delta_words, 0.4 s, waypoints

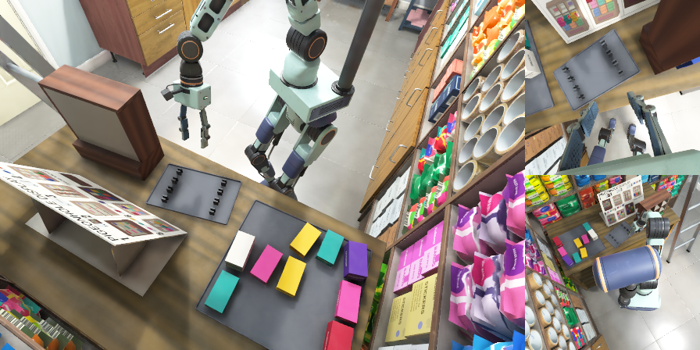R -178 669 610, -5 96 -28, -86 10 49, 67. Base. Camera 1656, 6 82 57, 100 -7 0

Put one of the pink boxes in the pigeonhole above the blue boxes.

R right 115 up 2 near 97 tipaway 1 cw 2 tipright 1 B500500500
